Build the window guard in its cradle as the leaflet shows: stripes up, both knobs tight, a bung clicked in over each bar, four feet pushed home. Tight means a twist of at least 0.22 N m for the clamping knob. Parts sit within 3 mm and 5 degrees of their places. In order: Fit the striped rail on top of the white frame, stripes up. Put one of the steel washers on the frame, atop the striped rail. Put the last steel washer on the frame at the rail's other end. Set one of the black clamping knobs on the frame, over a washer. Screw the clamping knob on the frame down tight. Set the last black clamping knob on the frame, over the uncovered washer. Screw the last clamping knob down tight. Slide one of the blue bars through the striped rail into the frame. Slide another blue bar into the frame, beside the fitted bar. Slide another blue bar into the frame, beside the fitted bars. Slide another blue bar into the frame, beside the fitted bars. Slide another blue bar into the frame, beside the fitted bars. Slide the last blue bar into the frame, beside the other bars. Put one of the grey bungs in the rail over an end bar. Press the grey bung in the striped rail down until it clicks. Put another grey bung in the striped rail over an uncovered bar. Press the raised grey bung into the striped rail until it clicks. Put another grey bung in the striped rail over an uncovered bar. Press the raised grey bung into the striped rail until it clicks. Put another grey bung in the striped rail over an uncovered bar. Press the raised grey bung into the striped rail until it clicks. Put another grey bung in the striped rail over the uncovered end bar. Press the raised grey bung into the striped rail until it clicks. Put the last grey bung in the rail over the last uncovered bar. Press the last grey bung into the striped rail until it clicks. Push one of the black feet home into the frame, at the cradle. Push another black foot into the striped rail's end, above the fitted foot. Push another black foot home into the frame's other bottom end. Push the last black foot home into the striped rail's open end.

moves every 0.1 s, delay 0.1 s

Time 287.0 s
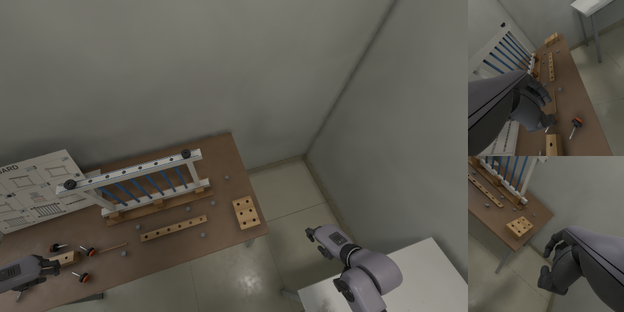C560 R575686275500600500456500590007t516531608i522562610m505544574r489540566l473538559e601636174 L353697253500600500419500441024t515473624i522434625m505434625r489460566l473462559e376606190 E494560

B514450486
B512456488
B510463490
B508470492
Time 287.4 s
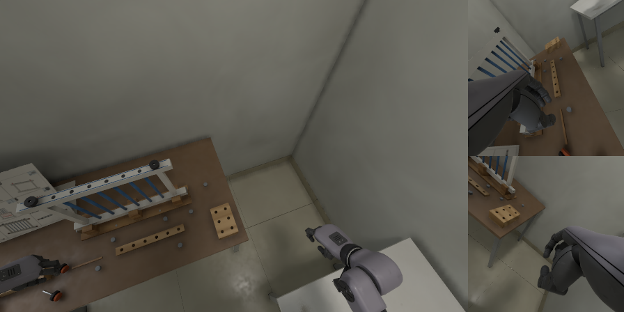C560 R573687276500600500455500589007t516531608i522562610m505544574r489540566l473538559e600637175 L352697253500600500419500441024t515473624i522434625m505434625r489460566l473462559e375607190 E494560

B506478494
B504486496
hold
hold
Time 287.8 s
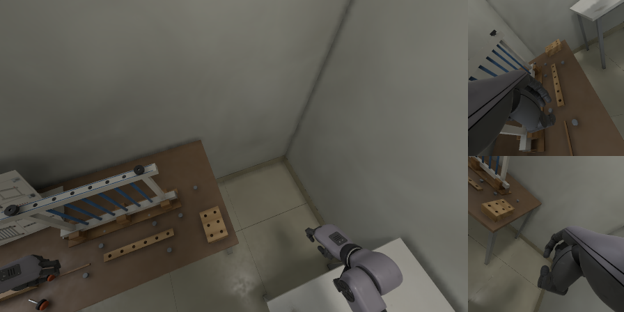C560 R570687272500600500455500589007t516531608i522562610m505544574r489540566l473538559e597637172 L348698249500600500420500441024t515473624i522434625m505434625r489460566l473462559e372607186 E494560

hold
hold
hold
hold
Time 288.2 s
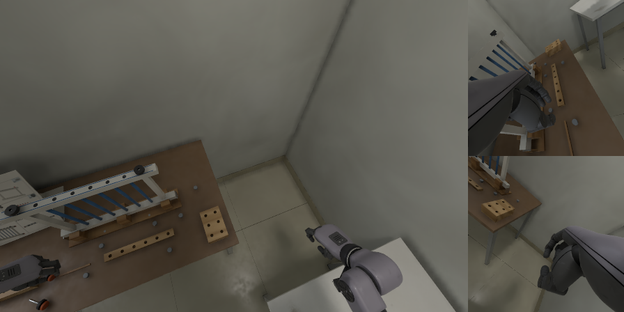C560 R570687272500600500455500589007t516531608i522562610m505544574r489540566l473538559e597637171 L348698248500600500420500441024t515473624i522434625m505434625r489460566l473462559e372607186 E494560

hold
hold
R500503500e500503500 L500503500e500503500
R500509500e500509500 L500509500e500509500
R500517500e500517500 L500517500e500517500
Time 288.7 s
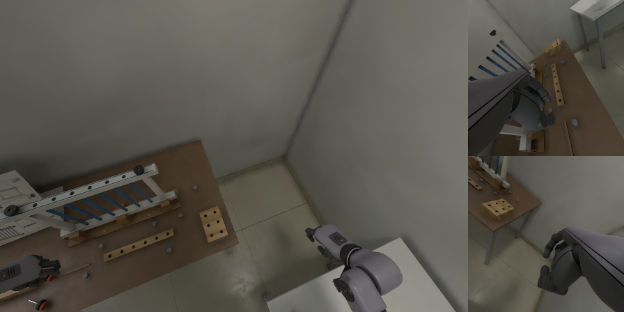C560 R569690272500600500455500589007t516531608i522562610m505544574r489540566l473538559e597638171 L348700248500600500420500441024t515473624i522434625m505434625r489460566l473462559e372609186 E494560

R500523500e499522500 L500523500e501523501
R500528500e497524500 L500528500e503529502
R500527500e497524500 L500528500e503528502
R500524500e499523500 L501524500e501524501
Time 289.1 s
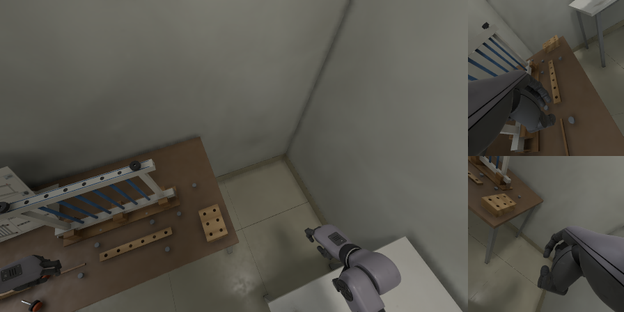C560 R568691272500600500455500589007t516531608i522562610m505544574r489540566l473538559e594640171 L346702248500600500420500440024t515473624i522434625m505434625r489460566l473462559e372612186 E494560

R500521500e500522500 L500521500e499521500
R500521500e500522500 L499521500e499521500
R500521500e501522500 L500521500e499521500
R500522500e500522500 L500522500e500522500
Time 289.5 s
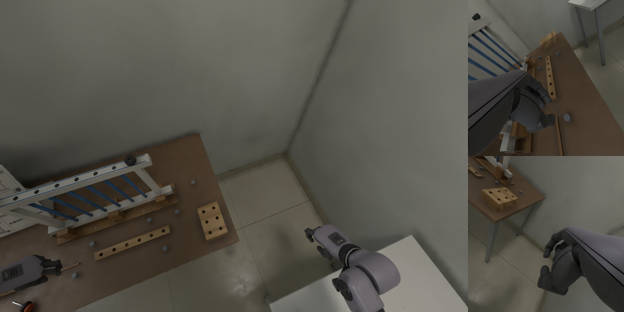C559 R569688276500600500455500589007t516531608i522562610m505544574r489540566l473538559e596636175 L348698252500600500420500441024t515473624i522434625m505434625r489460566l473462559e373607190 E494560

R500523499e500522500 L500522500e500523500
R500522500e500522500 L500521500e500522500
R500521500e500521500 L500520500e500520500
R500520500e501521500 L500520500e499520499
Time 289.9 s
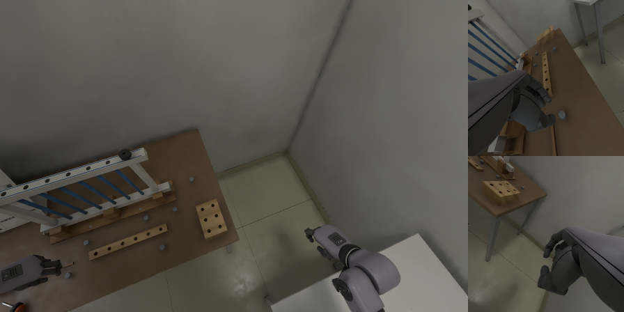C559 R568694276500600500455500589007t516531608i522562610m505544574r489540566l473538559e595642176 L346704252500600500420500440024t515473624i522434625m505434625r489460566l473462559e372613190 E494560

R500515500e504520500 L500516500e497515498
R500508500e505513501 L500509500e497508498
hold
hold
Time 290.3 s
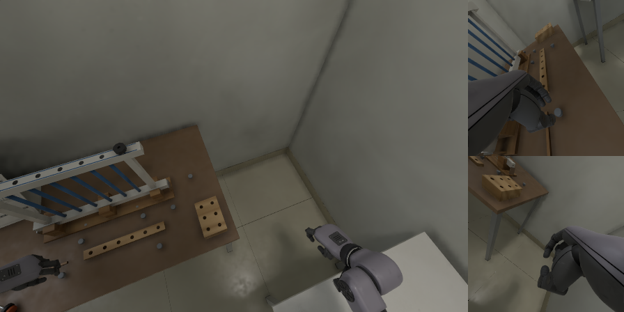C561 R566686271500600500456500590007t516531608i522562610m505544574r489540566l473538559e593637171 L344697249500600500419500441024t515473624i522434625m505434625r489460566l473462559e367607186 E494560

R500501500
hold
hold
L502506500
L505515499
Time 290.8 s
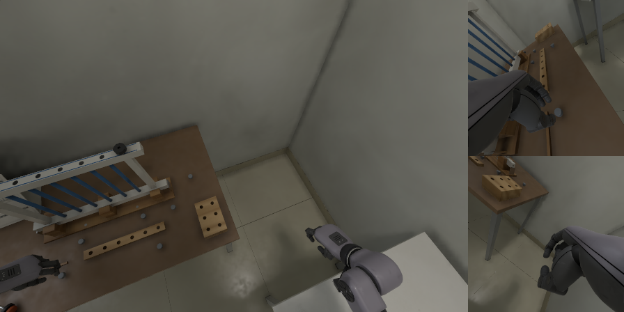C561 R566687271500600500456500590007t516531608i522562610m505544574r489540566l473538559e593637171 L344698249500600500419500441024t515473624i522434625m505434625r489460566l473462559e368608187 E494560

L506522498500501500500
L504523499
L501519500
L500514500
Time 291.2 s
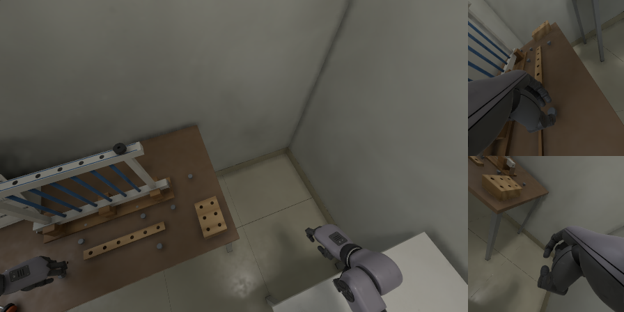C561 R566687271500600500456500590007t516531608i522562610m505544574r489540566l473538559e592637171 L346706249501600500419500442024t515473624i522434625m505434625r489460566l473462559e372616190 E494560

L500508500
hold
hold
hold
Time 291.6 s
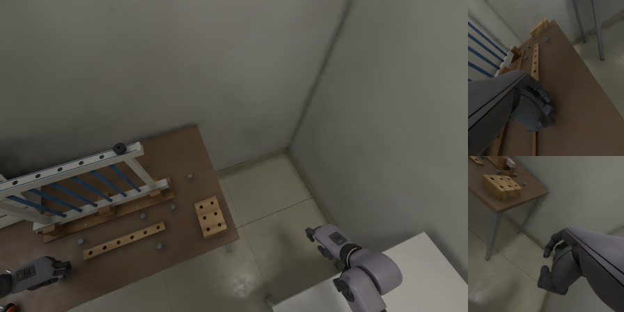C561 R566687271500600500456500590007t516531608i522562610m505544574r489540566l473538559e592637171 L346708249500600500419500442024t515473624i522434625m505434625r489460566l473462559e373618191 E494560

Lt500497500i500504500m500503500
Lt500496500i500505500m500504500
Lt500496500i500505500m500504500
Lt500496500i500505500m500505500
Lt500496500i500505500m500505500
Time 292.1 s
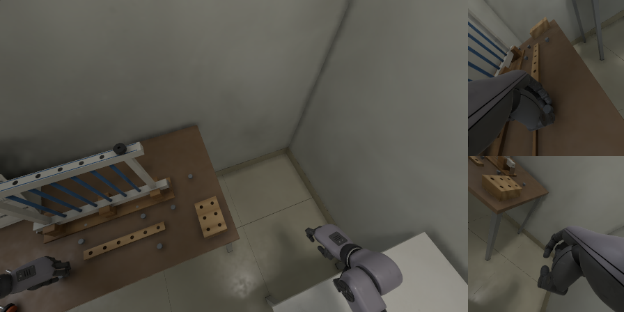C561 R566687271500600500456500590007t516531608i522562610m505544574r489540566l473538559e593637171 L346708249500600500419500442016t515469624i522439625m505438625r489460566l473462559e373618191 E494560

Lt500501500i499505500m500499500
Lt501495499i500503499m500502499
Lt502483495i499507497m500507497r500500498l500500498
Lt502478492i499509496m500510496r500500497
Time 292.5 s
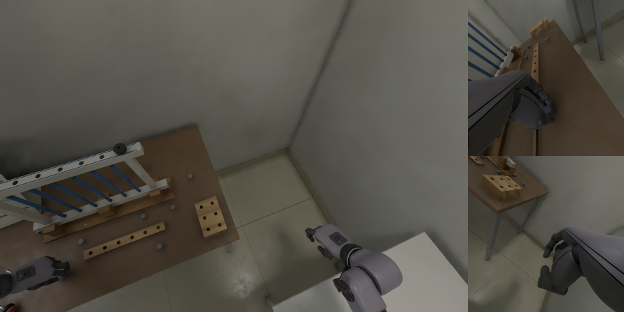C561 R566687271500600500456500590007t516531608i522562610m505544574r489540566l473538559e593637171 L346708249500600500419500442013t515468624i521442625m505440625r489460565l473462559e373617191 E494560

Lt502483494i499508497m500508497l500500497
Lt502482494i499509497m500509496r500500497
Lr500500497l500500498
Ll500500498
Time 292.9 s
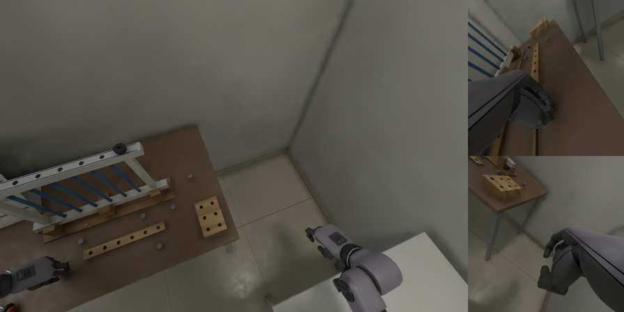C561 R566687271500600500456500590007t516531608i522562610m505544574r489540566l473538559e593637171 L346708249500600500419500442011t515467624i521442625m505440625r489460561l473462556e373617191 E494560

Lr500500497l500500498
hold
L498494500r500499497l500499498
L496484500
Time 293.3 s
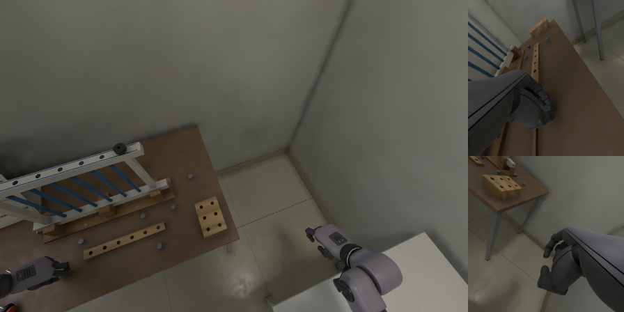C561 R566687271500600500456500590007t516531608i522562610m505544574r489540566l473538559e593637171 L346708249500600500419500442011t515467624i521442625m505440625r489460558l473462554e373617191 E494560

L485477502500499500500
L469476504r500499499l500499498
L460473507500498500500
L459466510500498500500t502481493i499510496m500510495r500498499l500499499
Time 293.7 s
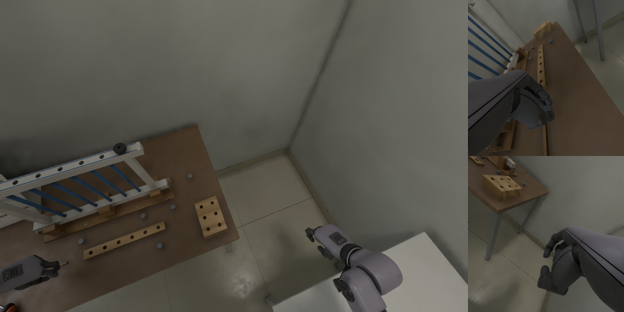C561 R566687271500600500456500590007t516531608i522562610m505544574r489540566l473538559e593637171 L337699250500600500419500441011t515467624i521442625m505440625r488459557l473461552e370612196 E494560

L461459511500498500500t502478492i499511496m500512495
L467456512500498500500t502481493i499510496m500510495l500499500
L473452513500498500500t502478492i499511496m500511495
L477450513499498501500t502476490i499512495m500513494
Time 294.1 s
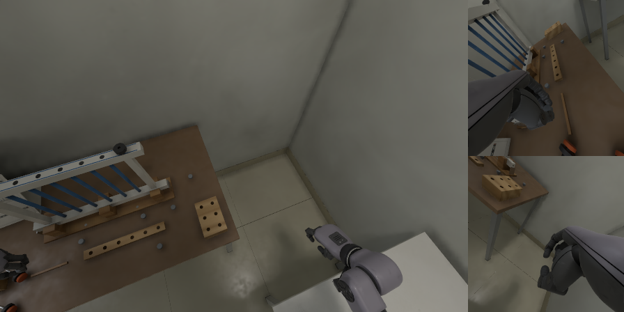C561 R566687272500600500456500590007t516531608i522562610m505544574r489540566l473538559e592637171 L321680255500600501421501438011t515467624i521442625m505440625r488457556l472460551e367605209 E494560

L480447514499497500500t502478492i499511496m500511495
L485447515500497500500t502481493i499509496m500510495
L489446516500497500500t502480493i499510496m500511495
L493447516t503478492
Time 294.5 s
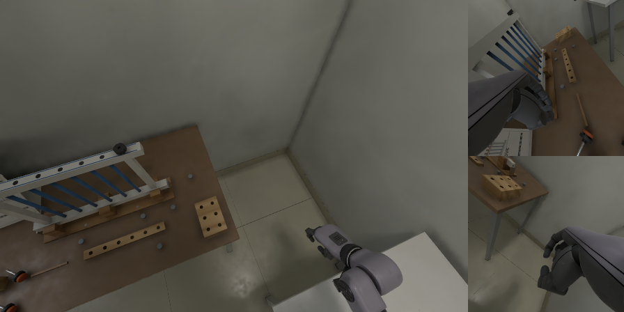C561 R566687272500600500456500590007t516531608i522562610m505544574r489540566l473538559e593637171 L314658261500600500424500435011t515467624i521442625m505440625r488457556l472460551e364596213 E494560

L496446518500498500500t503477491i499511496m500512495
L500447519500497500500t503476490i499512495m500513494
L503446520500497499500t503474489i499513495
L507448521500497499500t503475490
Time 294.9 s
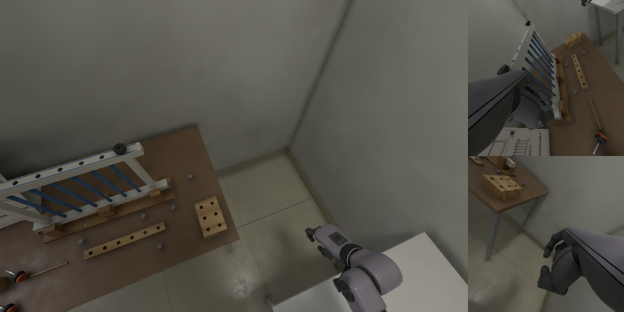C561 R566687271500600500456500590007t516531608i522562610m505544574r489540566l473538559e592637171 L314638268499600500426499433010t515466624i521442625m505440625r488457556l472460551e363590215 E494560

L511448524500497499500m500514493
L514451524500497500500
L519456527501497500500t502478491i499511495m500512494
L525459530500496499500t503475490i499513495m500514494
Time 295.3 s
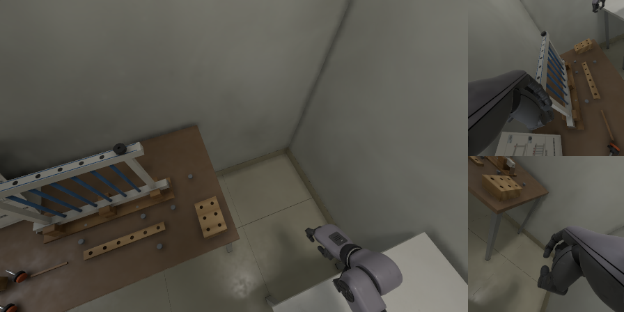C561 R566687271500600500456500590007t516531608i522562610m505544574r489540566l473538559e592637171 L319615279499600500429499429010t515466624i521442625m505440625r488457556l472460551e363586218 E494560

L531469534500496499500m500514493
L536482536500496499500
L536503533500496500500t503478491i499511496m500512494
L531523528500496500500t503476490i499512495m500513493
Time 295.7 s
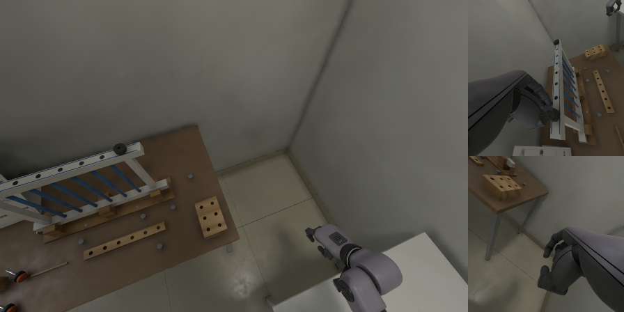C561 R566687271500600500456500590007t516531608i522562610m505544574r489540566l473538559e592637171 L333607292499600499434499425010t515466624i521442625m505440625r488457556l472460551e365590222 E494560

L521533519501497499500t503475490i499513495m500514493
L510530509501498499500
L503520503
hold
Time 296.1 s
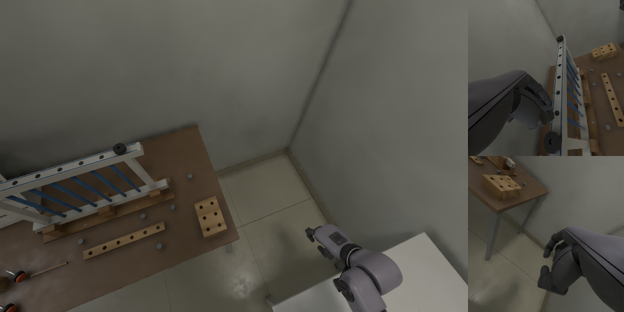C561 R566687271500600500456500590007t516531608i522562610m505544574r489540566l473538559e592637171 L339618298500600499436499423010t515466624i521442625m505440625r488457556l472460551e366596219 E494560

L500502500
hold
L500500499500499500500
hold
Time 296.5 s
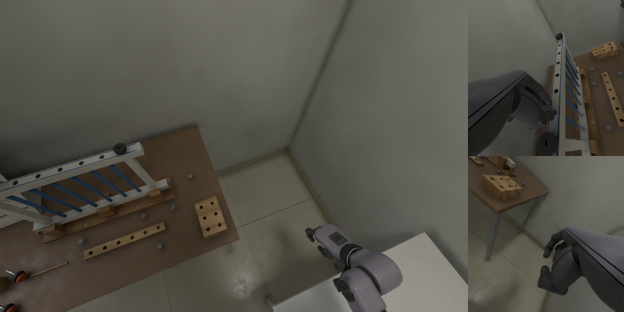C561 R566687271500600500456500590007t516531608i522562610m505544574r489540566l473538559e593637171 L339619298500600500437500423010t515466624i521442625m505440625r488457556l472460551e366596219 E494560

L499500500
hold
hold
L500501500
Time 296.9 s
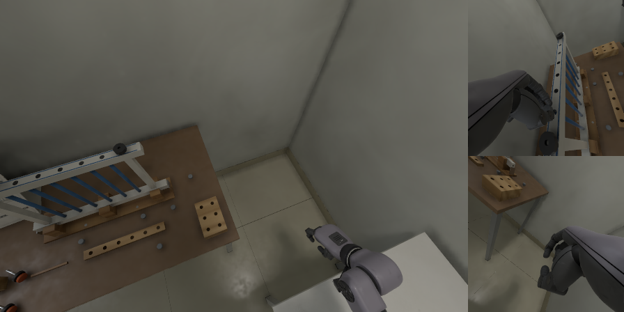C561 R566687271500600500456500590007t516531608i522562610m505544574r489540566l473538559e593637171 L339619298500600500437500422010t515466624i521442625m505440625r488457556l472460551e366596219 E494560

L501505499502500499500
L501510498504500499500
L500512497
L500510498
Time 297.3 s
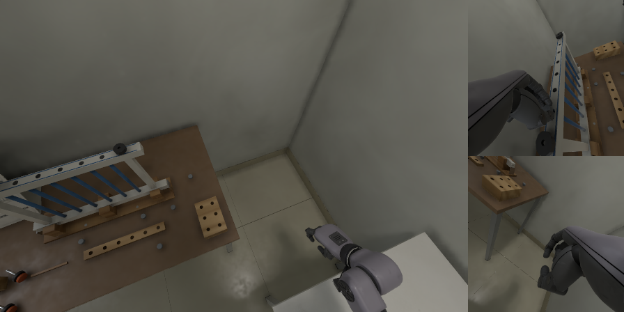C561 R566687271500600500456500590007t516531608i522562610m505544574r489540566l473538559e593637171 L339623297501600503437503423010t515466624i521442625m505440625r488457556l472460551e364596214 E494560

L499509499
L498509498
L499509498
hold
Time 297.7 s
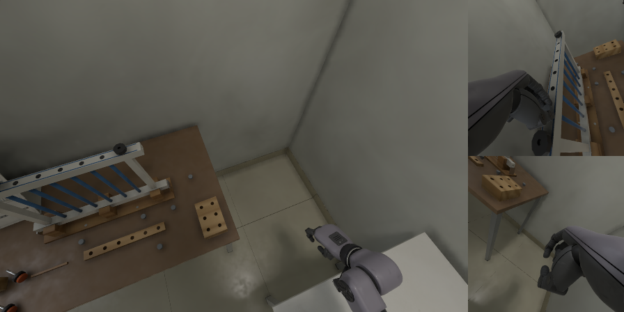C561 R566687272500600500456500590007t516531608i522562610m505544574r489540566l473538559e593637171 L339624297501600504437504423010t515466624i521442625m505440625r488457556l472460551e364596213 E494560

hold
L499508498
L498509498
hold
Lm500513494
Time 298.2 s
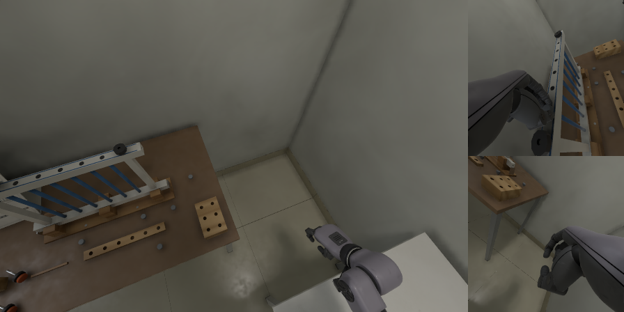C561 R566687272500600500456500590007t516531608i522562610m505544574r489540566l473538559e593637171 L339624297501600504437504423010t515466623i521442625m505439625r488457556l472460551e364596213 E494560

L500505498
L501500499t502481493i499510496m500510496
L500500500t501493498i500504499m500504499
Lt501500500i500499500m500500499
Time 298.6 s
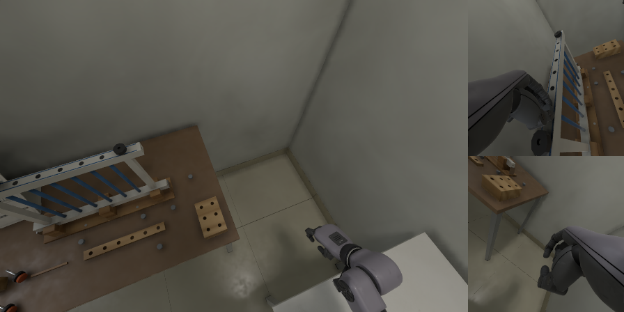C561 R566687271500600500456500590007t516531608i522562610m505544574r489540566l473538559e593637171 L339624297501600503437503423011t515466624i521442625m505439625r488457556l472460551e364596214 E494560

Lt500501500m500499500
Li500499500
Lt500501500i500499500m500499500
L500500500t500502500i500498500m500498500
hold
L500499500
L500492502498500500500
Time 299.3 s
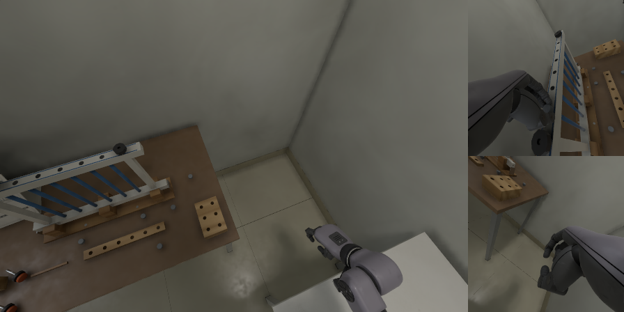C561 R566687271500600500456500590007t516531608i522562610m505544574r489540566l473538559e593637171 L339624297501600503437503422018t515469624i522438625m505436625r488457556l472460551e364596214 E494560

L501486504497500501500t500500501i500502500m500502500r500503510l501503508
L501488504t500496501i499505500m500505500
Li499506500
L500500499499500500500t500494500i499506500m500505500r500500503
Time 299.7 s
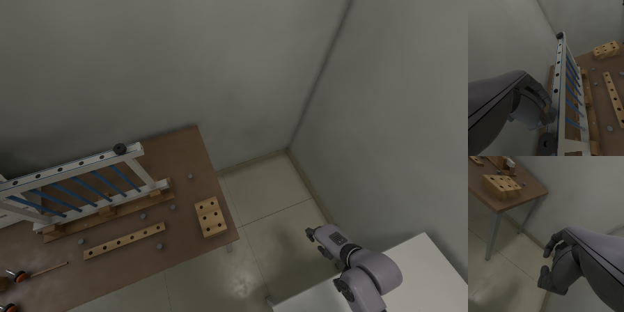C561 R566687272500600500456500590007t516531608i522562610m505544574r489540566l473538559e592637171 L339620298500600501437501422012t515467625i521442626m505439625r489460565l473463559e365596218 E494560

Lt500494500i499506500m500505500l500500501
Lt500494500i499506500m500505500
Lt500494500m500505500
Lt500495499m500505500
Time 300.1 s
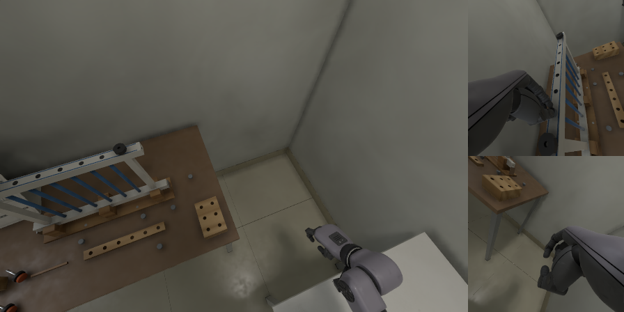C561 R566687271500600500456500590007t516531608i522562610m505544574r489540566l473538559e593637171 L339620298500600500437500422000t515461625i521447626m505445625r489460566l473463559e365596218 E494560

Lt500495498i500503498m500501499
L499504500t501487495i499507497m500505497r500500498l500499498
L499508499t502485495i499508497m500505497r500500497l500500497
L498511498t501495499i500504499m500501500r500500497
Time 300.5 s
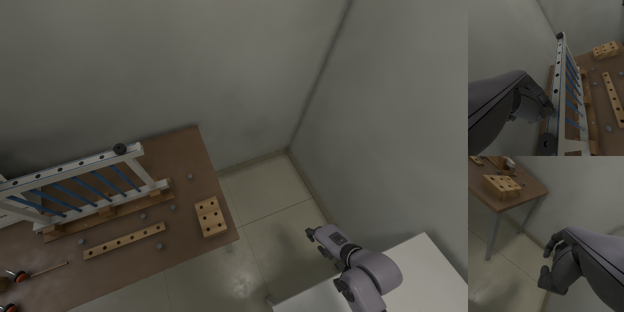C561 R566687271500600500456500590007t516531608i522562610m505544574r489540566l473538559e593637171 L339621298500600500437500422000t515457624i521448626m505448624r489460565l473462558e366596218 E494560

L498512497t501493498i500506498m500501500r500500497l500500498
L498515497t502483493i499512495m500506497r500500497l500500498
L498517496t504474487i499517492m500511493l500500498
L498518495r500500497l500500498
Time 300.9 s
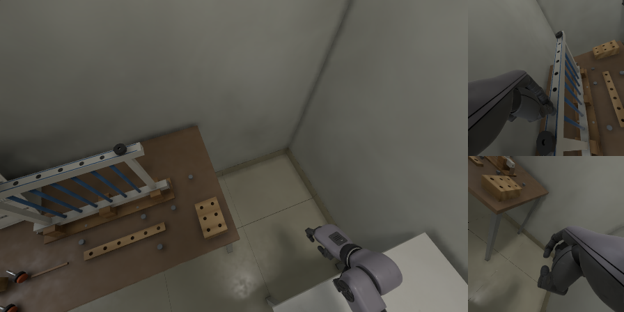C561 R566687272500600500456500590007t516531608i522562610m505544574r489540566l473538559e593637171 L339622298500600501437501423000t515454623i521446626m505449624r489460561l473462556e365596217 E494560

Lt504476488l500499498
Lm500509495r500499497l500499498
Ll500499498
L499516496r500499498l500499498
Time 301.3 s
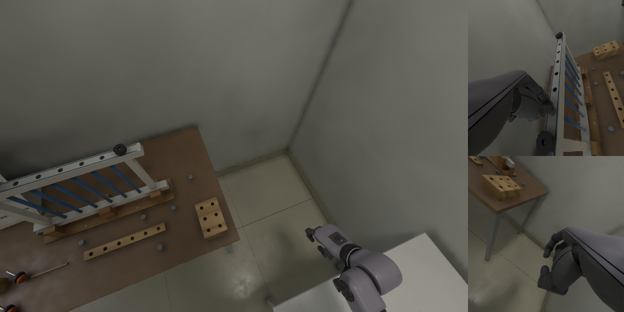C561 R566687272500600500456500590007t516531608i522562610m505544574r489540566l473538559e593637170 L339622297501600502437502423000t515453623i521446626m505450623r488459558l473462553e365596216 E494560

L500507498r500499499
L504496500t504478488r500499499l500499499
L511483502t502487493i499511495m500503497r500500501l500500501
L521472506t501505499i500497499m500492501r500501505l500501505
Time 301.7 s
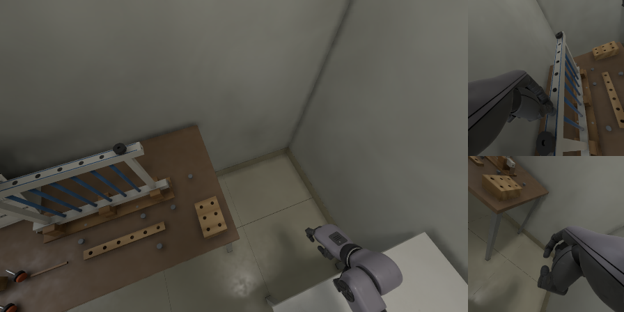C561 R566687271500600500456500590007t516531608i522562610m505544574r489540566l473538559e593637171 L340619298501600500437501422000t515453623i521447626m505450623r488458557l472461551e365596218 E494560

L535474508t500518502i501489500m500485502r500502508l501503506
L548482509t500519502i501488500m500486502r500501508l501502506
L555490508l500500504
L558495509r500500502
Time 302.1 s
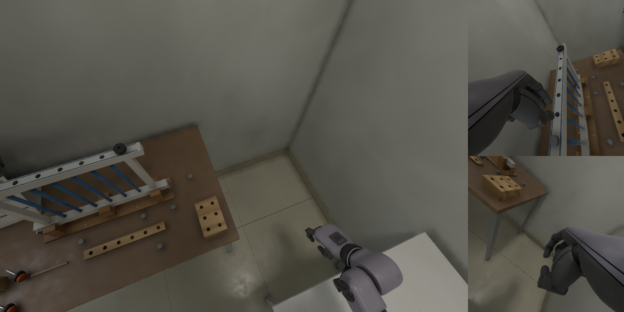C561 R566687271500600500456500590007t516531608i522562610m505544574r489540566l473538559e593637171 L358611301499600500437499422021t515471624i522435626m505435625r489460565l473463559e365596215 E494560

L558499509500501499500
L558503509
L558507507
L558510506
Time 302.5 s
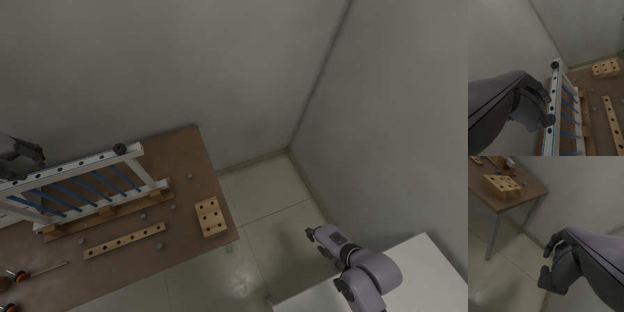C561 R566687271500600500456500590007t516531608i522562610m505544574r489540566l473538559e592637171 L384612304499600500437500423024t515473624i522434626m505434625r489460566l473462560e369604218 E494560

L556514505
L555519504
L551526501
L548532498
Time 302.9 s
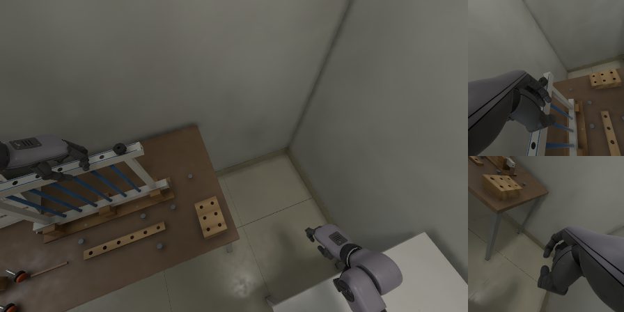C561 R566687272501600500456500590007t516531608i522562610m505544574r489540566l473538559e592637171 L406621305500600500437500423024t515473624i522434626m505434625r489460566l473462560e382621225 E494560

L539540494
L529547491
L514551487
L501553483
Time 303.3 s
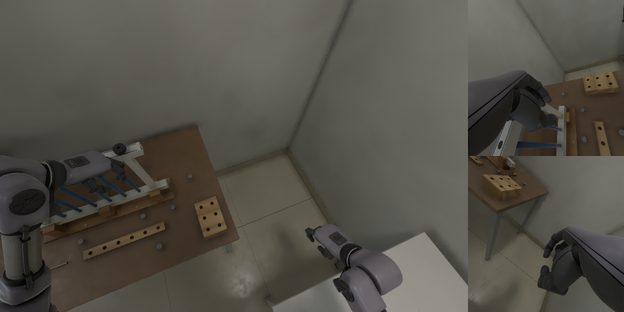C561 R566687272500600500456500590007t516531608i522562610m505544574r489540566l473538559e592637171 L416639301500600500437500423024t515473624i522434626m505434625r489460566l473462560e395636220 E494560

L487553481
L478550481
L471546481
L467543481
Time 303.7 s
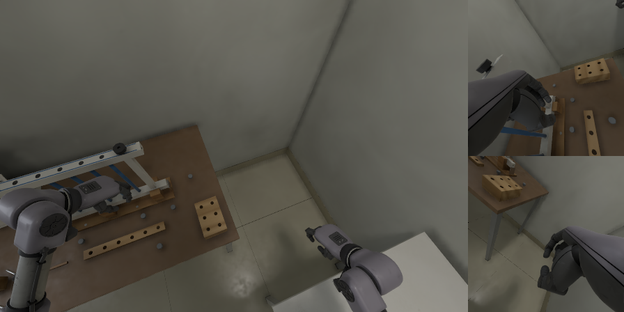C561 R566687271500600500456500590007t516531608i522562610m505544574r489540566l473538559e593637171 L407659294500600500436500423024t515473624i522434626m505434625r489460566l473462560e388634201 E494560

L462541481
L459538482
L458535483
L455534483
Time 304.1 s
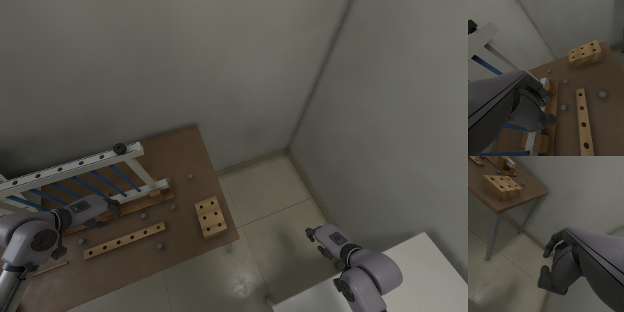C561 R566687271500600500456500590007t516531608i522562610m505544574r489540566l473538559e593637171 L392673287500600500436500423024t515473624i522434626m505434625r489460566l473462560e378623189 E494560

L455531484
L452530484
L452528485
L451526486
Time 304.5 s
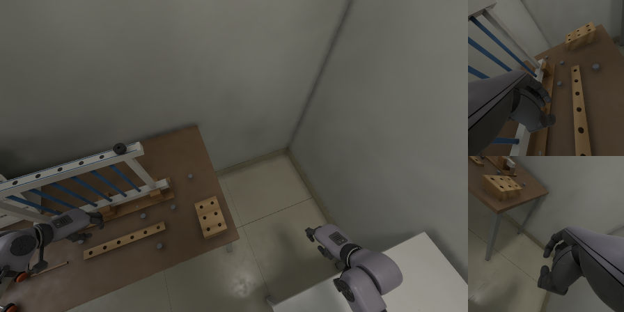C561 R566687271500600500456500590007t516531608i522562610m505544574r489540566l473538559e593637171 L373686281501600500436500423024t515473624i522434626m505434625r489460566l473462560e373617188 E494560

L451524489
L452522491500500501500
L465518495
L479515498
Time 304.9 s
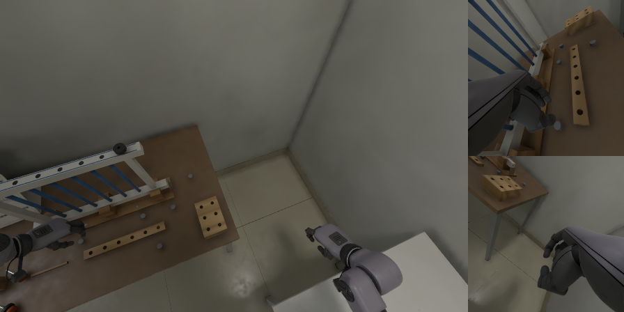C561 R566687271500600500456500590007t516531608i522562610m505544574r489540566l473538559e593637171 L354695277501600500436501423024t515473624i522434626m505434625r489460566l473462560e374619194 E494560

L491510500
hold
hold
hold
